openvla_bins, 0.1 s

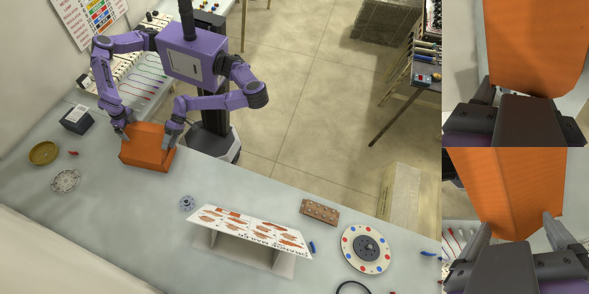R -424 -84 1160, 5 45 89, -25 87 -42, 94. L -246 -4 1165, -36 91 21, 34 -9 94, 57. Base. Camera 1105, -3 -52 -85

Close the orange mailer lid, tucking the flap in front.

128 132 134 126 128 128 255 128 128 128 128 128 128 155 128 128 128
